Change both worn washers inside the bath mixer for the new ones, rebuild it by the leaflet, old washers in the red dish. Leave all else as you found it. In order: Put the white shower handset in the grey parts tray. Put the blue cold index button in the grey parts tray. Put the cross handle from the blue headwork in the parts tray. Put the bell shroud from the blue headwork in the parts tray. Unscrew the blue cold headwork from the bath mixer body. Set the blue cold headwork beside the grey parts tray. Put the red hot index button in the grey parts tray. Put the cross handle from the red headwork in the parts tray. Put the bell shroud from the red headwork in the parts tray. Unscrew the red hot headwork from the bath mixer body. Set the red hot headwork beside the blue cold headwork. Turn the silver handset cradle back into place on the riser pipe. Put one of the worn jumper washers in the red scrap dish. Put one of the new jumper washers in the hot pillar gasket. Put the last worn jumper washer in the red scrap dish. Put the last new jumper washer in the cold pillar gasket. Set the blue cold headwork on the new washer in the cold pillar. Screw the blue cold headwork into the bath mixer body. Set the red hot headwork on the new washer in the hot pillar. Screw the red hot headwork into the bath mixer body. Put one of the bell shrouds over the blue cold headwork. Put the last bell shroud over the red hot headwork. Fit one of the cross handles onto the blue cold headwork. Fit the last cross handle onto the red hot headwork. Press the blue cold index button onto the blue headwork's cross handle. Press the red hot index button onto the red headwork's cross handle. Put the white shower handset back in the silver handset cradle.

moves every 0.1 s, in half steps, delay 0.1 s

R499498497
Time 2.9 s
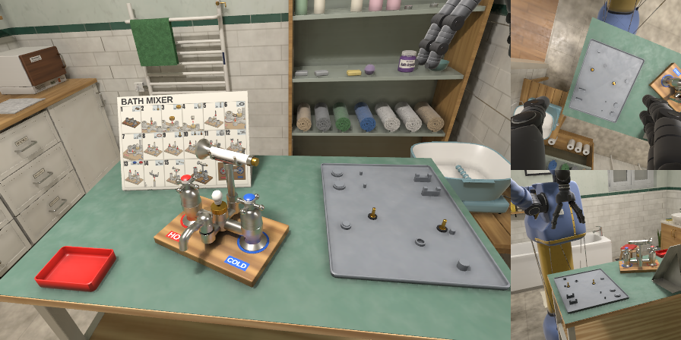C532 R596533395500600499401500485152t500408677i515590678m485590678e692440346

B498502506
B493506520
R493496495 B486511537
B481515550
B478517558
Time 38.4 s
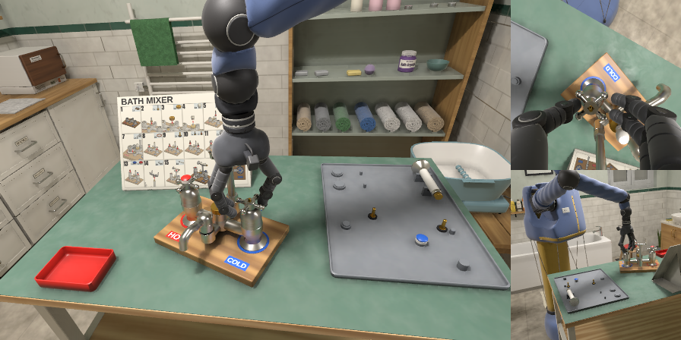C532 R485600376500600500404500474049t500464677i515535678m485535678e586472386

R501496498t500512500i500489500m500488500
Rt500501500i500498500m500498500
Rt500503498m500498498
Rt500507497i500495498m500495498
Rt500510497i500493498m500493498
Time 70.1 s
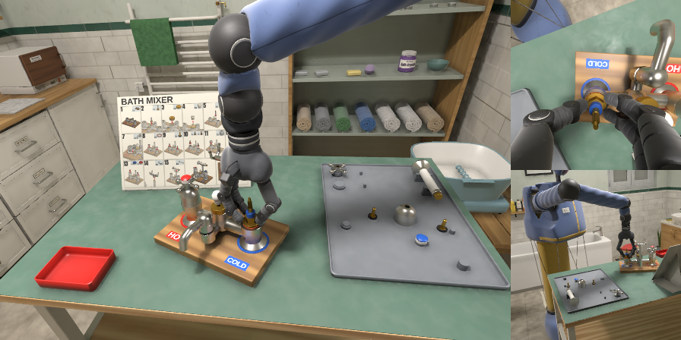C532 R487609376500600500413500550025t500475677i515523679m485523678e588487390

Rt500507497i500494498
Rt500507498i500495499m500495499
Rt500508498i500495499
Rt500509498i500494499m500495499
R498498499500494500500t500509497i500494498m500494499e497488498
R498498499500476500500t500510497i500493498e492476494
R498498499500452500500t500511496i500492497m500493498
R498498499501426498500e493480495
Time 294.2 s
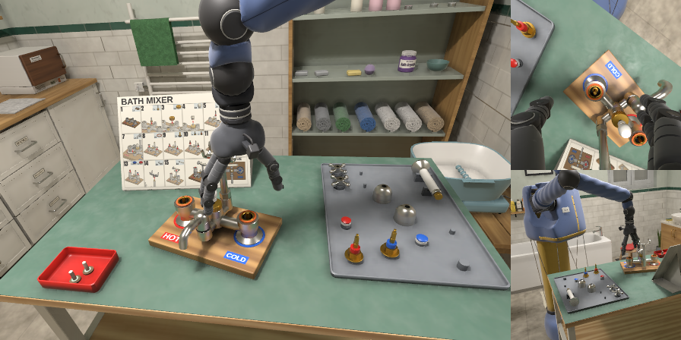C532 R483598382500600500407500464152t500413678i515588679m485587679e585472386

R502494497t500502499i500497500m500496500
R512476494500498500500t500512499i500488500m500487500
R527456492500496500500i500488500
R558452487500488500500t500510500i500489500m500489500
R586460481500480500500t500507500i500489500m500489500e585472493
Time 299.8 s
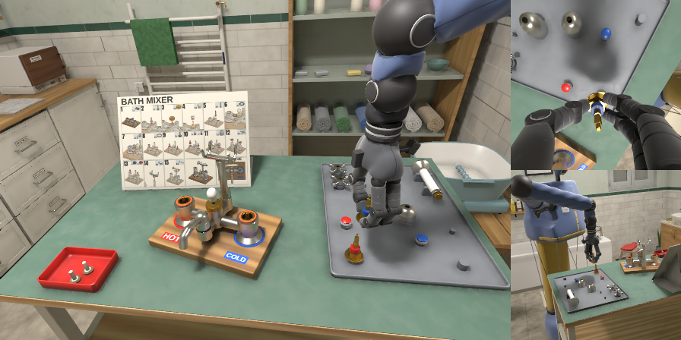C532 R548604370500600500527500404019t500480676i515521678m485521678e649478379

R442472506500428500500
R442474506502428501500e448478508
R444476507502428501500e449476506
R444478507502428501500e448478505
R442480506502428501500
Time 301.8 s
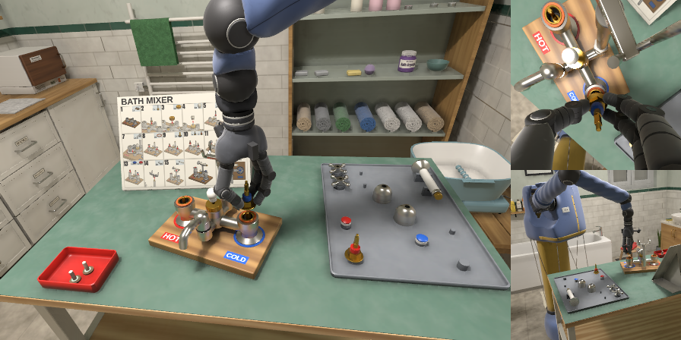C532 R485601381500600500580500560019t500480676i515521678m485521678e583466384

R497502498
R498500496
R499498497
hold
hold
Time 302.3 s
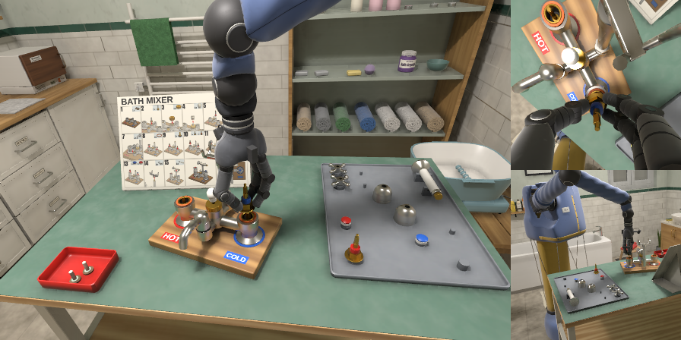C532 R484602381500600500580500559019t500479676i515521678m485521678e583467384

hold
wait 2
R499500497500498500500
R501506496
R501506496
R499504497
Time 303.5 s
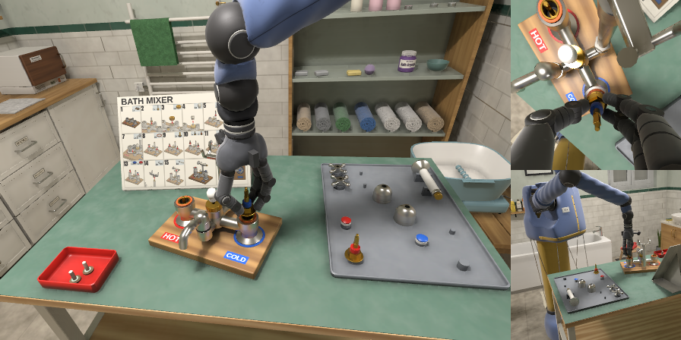C532 R485605380500600500580500560019t500479676i515521678m485521678e583469385

R499504497
R499506497
R499506497
R499504497
R498502499
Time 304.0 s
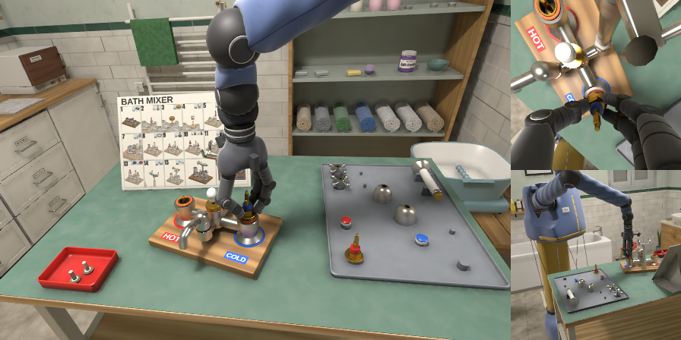C532 R485607380499600500580500560019t500479676i515521678m485520678e582470385

R499502497t500513495i500489496
R499496497
hold
hold
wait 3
R499496497500518500500
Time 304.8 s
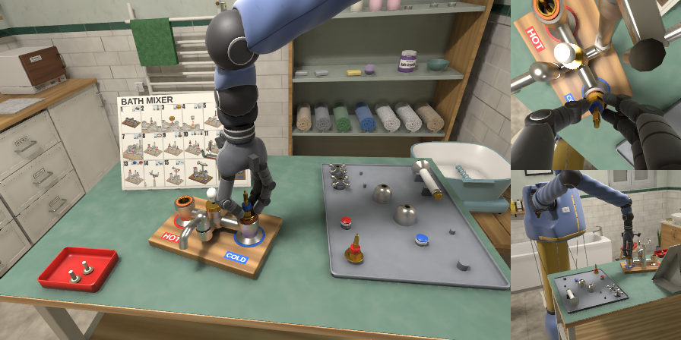C532 R485608381500600500580500560020t500479676i515521678m485520678e582471385

R499498497499542502500
R499498497499568502500
R501498496499588502500
R501498496500596500500e510532510
R501498496500598500500
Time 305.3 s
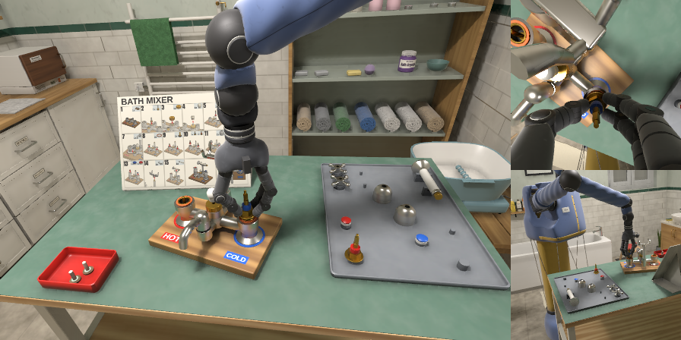C532 R484607381500600500599500517020t500478676i515520678m485520678e584476387

R501498496500598500500
R501498496500598500500e510532510
R501498496500598500500
R501498496500598500500e512530508
R502498494500598500500
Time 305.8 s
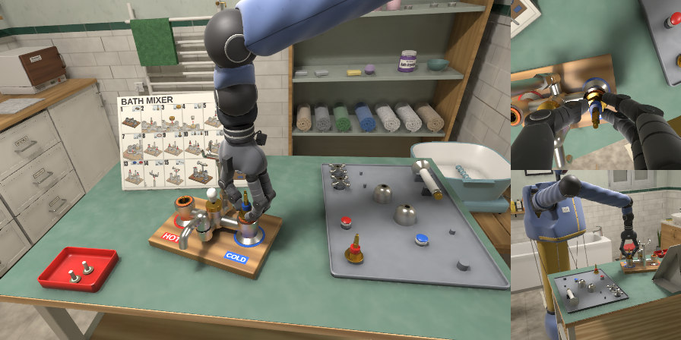C532 R484608381500600500573500431020t500478676i515520678m485520678e586484389

R502498494500598500500m500491497e505532506
R502498494500598500500
R502498494500598500500e502524504
R502498494500598500500
R502498494500598500500
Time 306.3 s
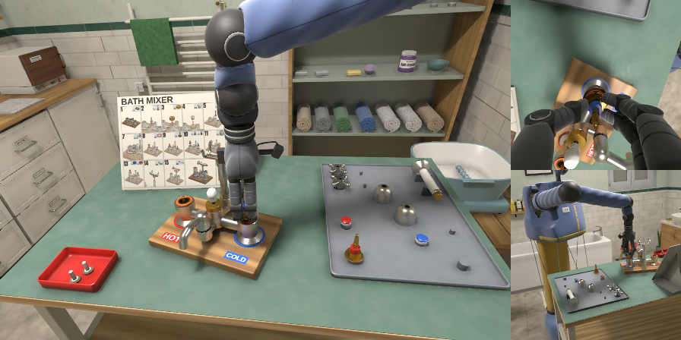C532 R484608381499600500488500401020t500478676i515520678m485520678e588490391

R502498494498598499500
R502498494498596499500e501522503
R501498491500590500500
R501498491500586500500e496500499
R500498493498586499500e494486498
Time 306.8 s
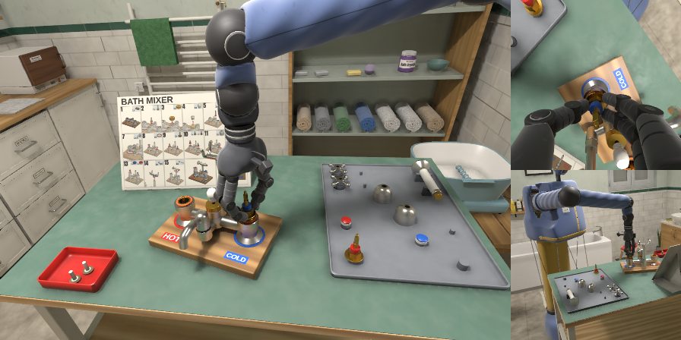C532 R484608381499600500419499441020t500478676i515520678m485520678e590497392

R500498493498586499500
R498498492498586499500e499516502
R498498492498586499500
R498498492498586499500e496496499
R497498493498586499500e494484498
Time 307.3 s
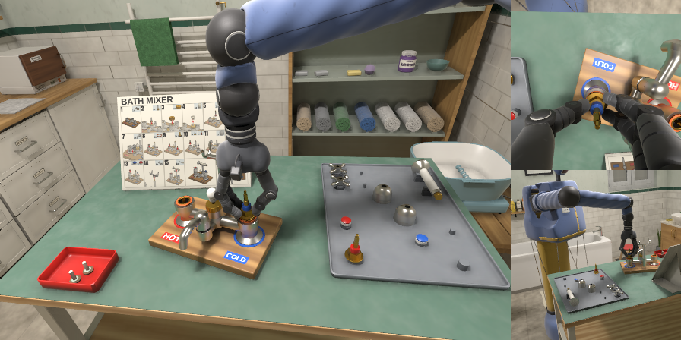C532 R485608381499600500404499527019t500479676i515521678m485521678e590497392

R497498493500586500500
R497498493500574500500e500496500
R499498494498558499500e487464494
R496498495498536499500e492462494
hold
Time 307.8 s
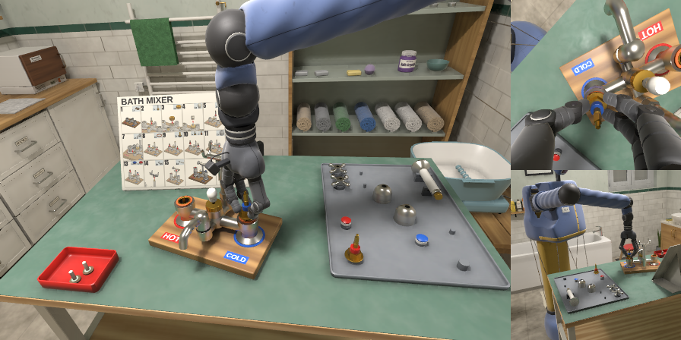C532 R485608381500600500445500584019t500480676i515521678m485521678e588491391

R498498496500502500500
hold
Ri500489496
R498498496497502501500t500506498i500495498m500495498e498496499
R498498496497504501500t500499500i500501500m500501500e497488498
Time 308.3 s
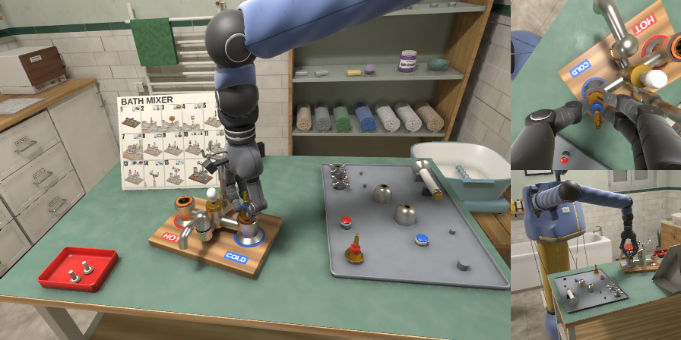C532 R485608381500600500451500587019t500479676i515521678m485521678e588489390

Rt500498500i500502500m500502500e495484497
R498498496500496500500t500497500i500503500m500503500e493482495
R498498496500482500500t500496500i500504500m500504500e493484495
R498498499500462500500t500494500i500506500m500506500
R500498500500438500500i500504500
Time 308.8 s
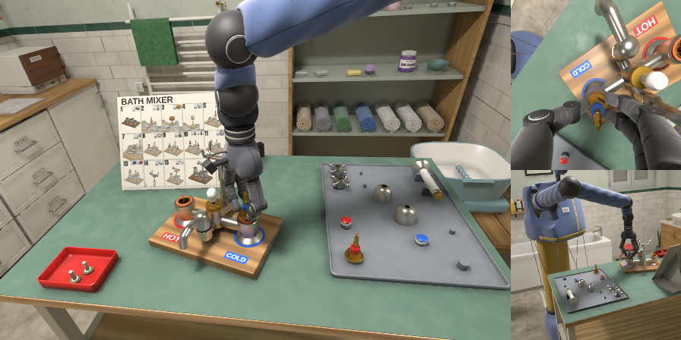C532 R484608380500600499447500585026t500476676i515524678m485524678e586484389

R499498497500418500500m500502500e492478494
R499496497501410498500
R499496497503410499500t500499501
R499498497502412501500
R498498499500410500500
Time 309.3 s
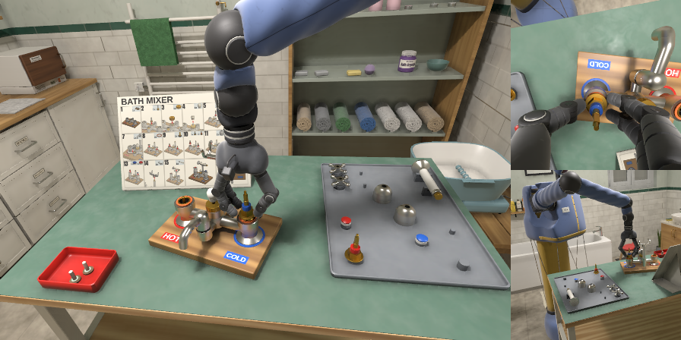C532 R485608380500600500404500527034t500471676i515528678m485528678e584478388

R497496501500406500500
R498496499501404498500
R499496497501404498500
R499496497500404500500e490474490
R498496499500404500500
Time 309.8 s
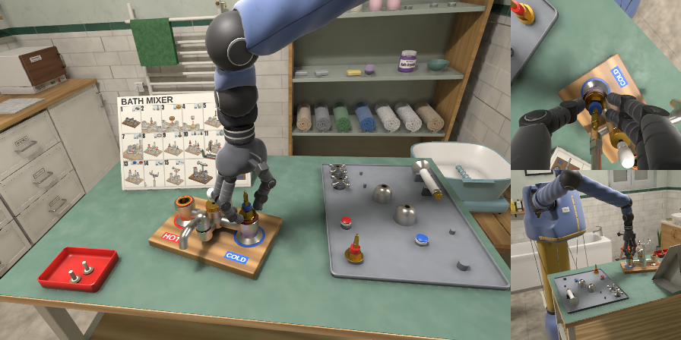C532 R484608381500600500418500442035t500471677i515528678m485528678e582472386

R499496497500404500500e488472489
R499498497502404501500
R498498499502404501500e486472488
R498496499501404498500
R498496499501402498500
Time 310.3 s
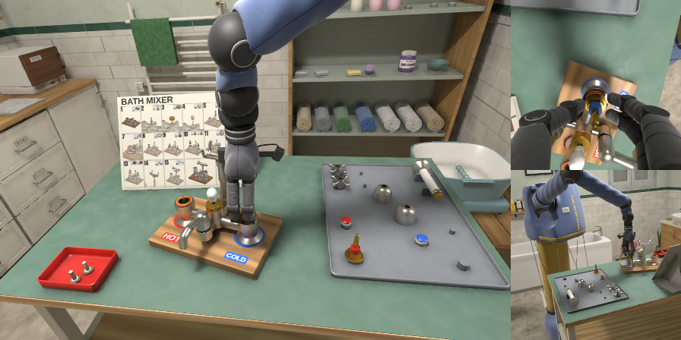C532 R485608381499600499496499400035t500471677i515528678m485528678e579464382

R498498496500402500500e481472485
R499496497502404501500
R499496497502402501500e480470484
R499496497500400500500
R499498497501400498500
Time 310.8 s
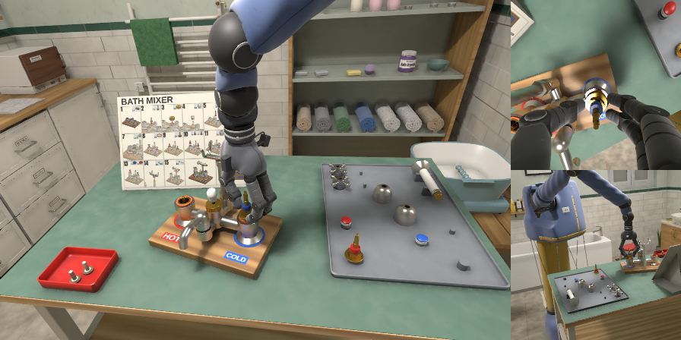C532 R484608381500600500578500437035t500471677i515528678m485528678e573454378

R499498497503400499500e474470477
R498496496502398501500
R499494497500398500500e474470477
R499496497500400500500
R498498499500400500500
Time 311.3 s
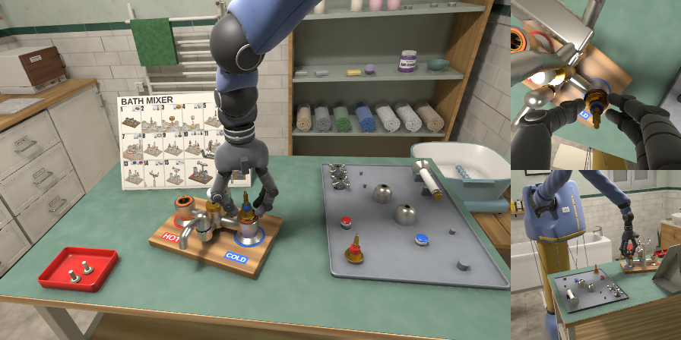C532 R485608381500600500596500528035t500471677i515528678m485528678e566445371

R499498497500408500500
R498496499500430500500e501506503
R499496497502454501500e518524520
hold
R499498497500496500500
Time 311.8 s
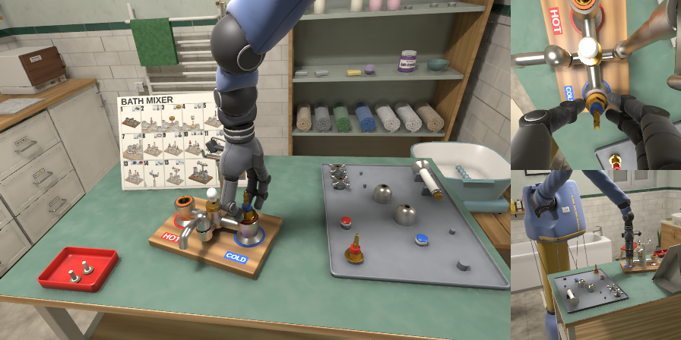C532 R485608381500600499553501585035t500471677i515528678m485528678e564443369

hold
hold
Rt500508500i500492500m500493500
Rt500513500i500487500m500488500
Rm500488500
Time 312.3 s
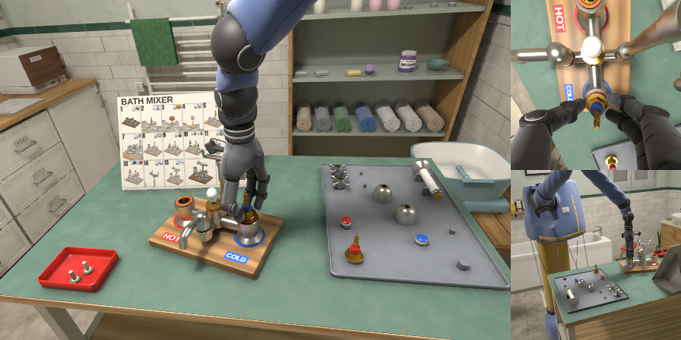C532 R484608381500600499551501586032t500472677i515527678m485527678e564443370

Rt500504498i500497498m500498499
Rt500508496i500495497m500495497
Rt500513494i500491495m500492496
R498496499500506500500i500490496m500491497e511518512
R499498497500524500500t500514495i500489496m500489497e533544533
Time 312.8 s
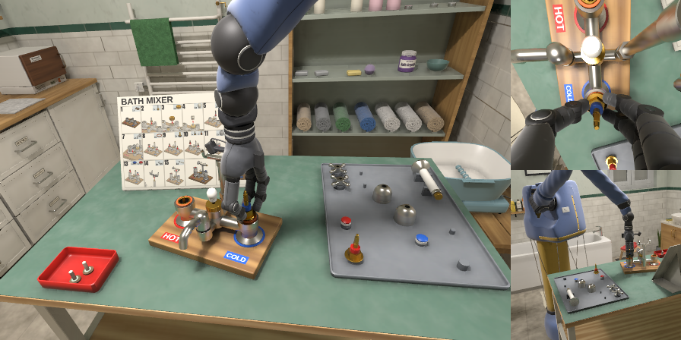C532 R484608381500600499551501586020t500479677i515521678m485521678e564443370

R501498498500548500500e544560542
R501498498500574500500
R501498498500590500500
R499498497500596500500
R499498497500598500500
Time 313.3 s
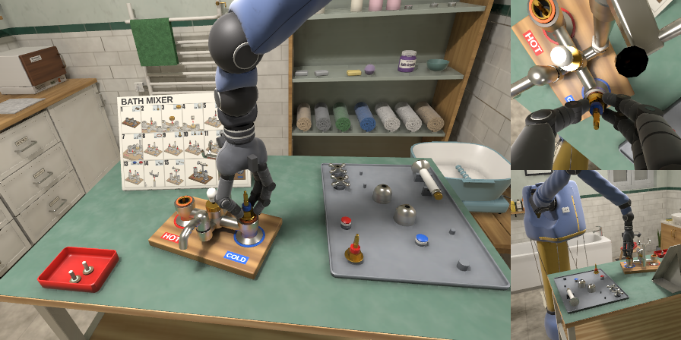C532 R484608381500600500587500549019t500479677i515520678m485521678e573454377

R501498496500598500500e520538521
R501498496500598500500
R501498496499598502500e517536517
R501498496499598502500
R501498496500596500500
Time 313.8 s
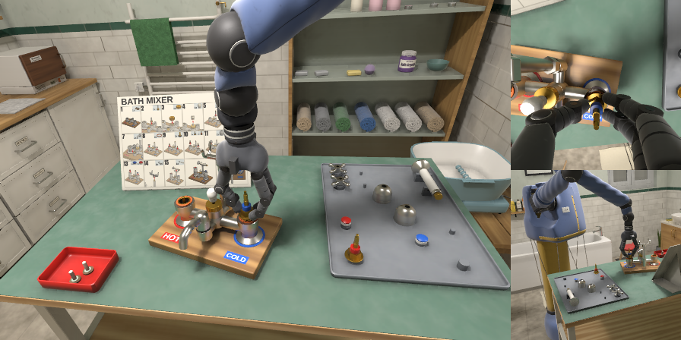C532 R484608381500600499591500459019t500479677i515520678m485521678e579464383

R501498496500596500500e513536514
R499498494500598500500
R499498494500598500500e509534511
R499498494500596500500
R499498494500596500500
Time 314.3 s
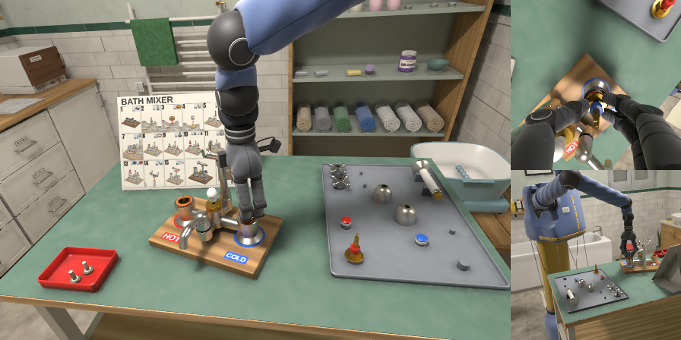C532 R485608381500600500522500402019t500479677i515520678m485521678e583472386

R498498496500598500500e508534510
R498498496500598500500
R498498496500598500500e504530508
R498498496500598500500
R498500496500596500500
